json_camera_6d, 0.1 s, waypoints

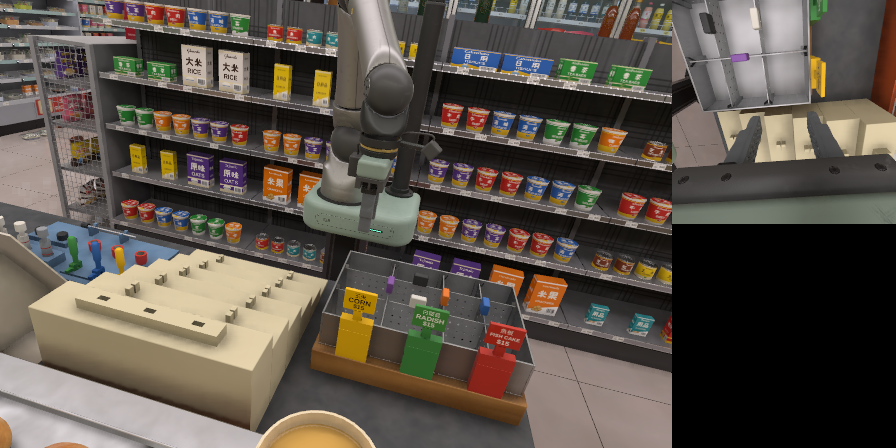R 57 -10 732, -11 89 43, -24 40 -88, 50. Base. Camera 548, 11 -89 -43
{"arm": {"position": [0.057, -0.010, 0.732], "rotation": [0.964, 0.205, -0.171, -0.242, 0.398, -0.885], "gripper": 0.050}, "base": [0.000, 0.000, 0.000]}

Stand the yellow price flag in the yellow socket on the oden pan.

{"done": true}
